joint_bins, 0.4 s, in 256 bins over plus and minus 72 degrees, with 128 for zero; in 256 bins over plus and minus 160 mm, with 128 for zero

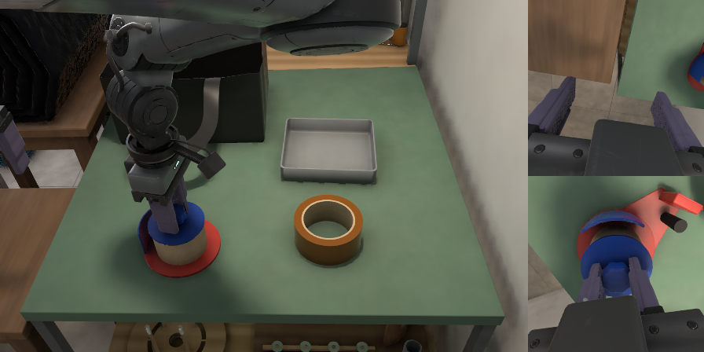R joints 58 50 -93 97 -63 -24 54, 397 -273 854, 0 0 -100, 98 -20 0, 32. L joints 10 -7 -38 101 1 -113 37, 393 -28 971, 0 0 -100, 0 -100 0, 94. Torso joints 551. Camera -97 -463 1397, 73 7 -68, 4 -100 -6

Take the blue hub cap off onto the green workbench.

139 127 112 129 134 133 46 1 128 128 128 128 128 128 128 255 128
